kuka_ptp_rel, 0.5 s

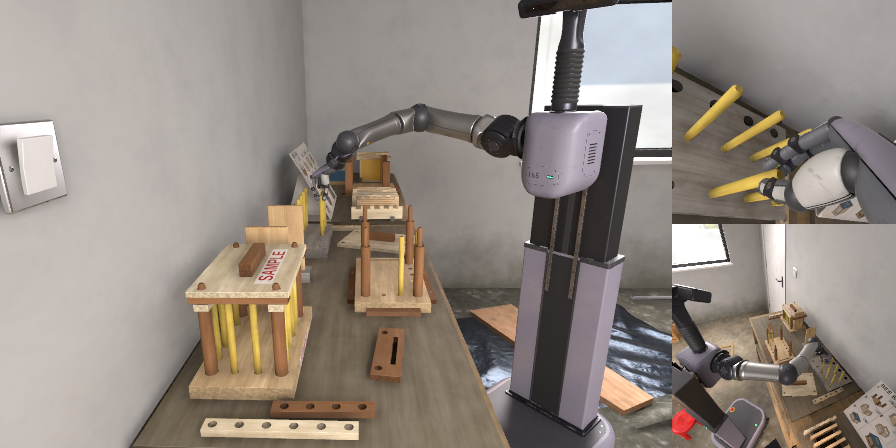R joints 149 76 18 86 65 68 -98, 464 -541 174, 0 0 -100, 35 -94 0, 6, tips 13 28 105, 21 46 106, 6 48 106, -8 34 55. Torso joints 807. Base. Camera 1243 582 483, -57 -77 -28, -80 60 -2

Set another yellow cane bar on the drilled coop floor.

PTP_REL {A1 4.27, A2 -0.32, A3 0.67, A4 0.45, A5 1.19, A6 4.23, A7 -2.53}
GRIP(2.8)
SET_thumb({thumb_x 0.0, thumb_y 2.1, thumb_z -0.7})
SET_index({index_x 0.1, index_y 3.7, index_z -1.0})
SET_middle({middle_x 0.1, middle_y 2.4, middle_z -0.5})
SET_ring({ring_x 0.0, ring_y 0.0, ring_z -1.5})
